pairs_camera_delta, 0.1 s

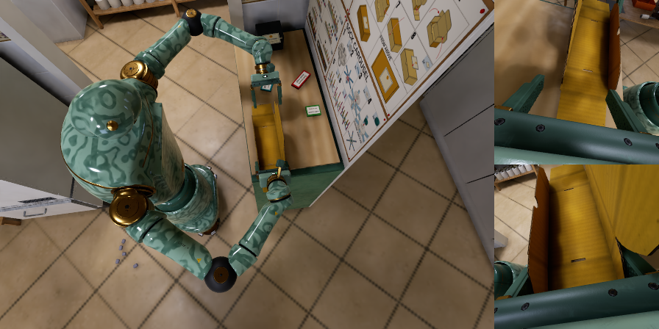R 93 -6 940, -7 -55 84, 99 -14 -1, 98. L 86 -255 985, 14 94 32, -99 14 3, 94. Base. Camera 911, -7 -35 -93

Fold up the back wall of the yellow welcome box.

R: position x=+0 y=+0 z=+1 rotation rx=-0.1 ry=-0.3 rz=+0.1 grip=-2 | L: position x=-20 y=+0 z=+19 rotation rx=-3.2 ry=+0.8 rz=+0.3 grip=+16 | base forward=+0 left=+0 turn_left=+0.0
